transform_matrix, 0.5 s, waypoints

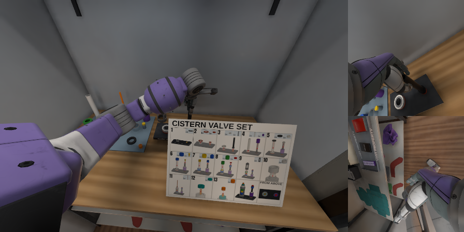R 140 -107 677, 11 99 -12, 17 -14 -97, 96, tips 15 -12 123, 21 106 124, 4 106 125, -13 107 122. L 612 265 992, 0 1 -100, -85 -53 0, 26, tips 15 -26 124, 24 -67 125, 6 -67 125, -10 -40 66. Base. Head 35 37. Camera 154 49 1338, 65 45 -61, 57 -82 0
right matrix: 0.979 0.172 0.108 0.140 -0.084 -0.142 0.986 -0.107 0.185 -0.975 -0.125 0.677; gripper: 0.096; thumb: 0.015 -0.012 0.123; index: 0.021 0.106 0.124; middle: 0.004 0.106 0.125; ring: -0.013 0.107 0.122
left matrix: 0.533 -0.846 0.002 0.612 -0.846 -0.533 0.006 0.265 -0.004 -0.005 -1.000 0.992; gripper: 0.026; thumb: 0.015 -0.026 0.124; index: 0.024 -0.067 0.125; middle: 0.006 -0.067 0.125; ring: -0.010 -0.040 0.066
base: 0.000 0.000 0.000
head: 0.610 0.653

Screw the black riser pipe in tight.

left matrix: 0.517 -0.856 0.002 0.612 -0.856 -0.517 0.007 0.265 -0.005 -0.005 -1.000 0.993; gripper: 0.016; thumb: 0.015 -0.031 0.124; index: 0.024 -0.063 0.125; middle: 0.006 -0.061 0.125; ring: -0.010 -0.041 0.065
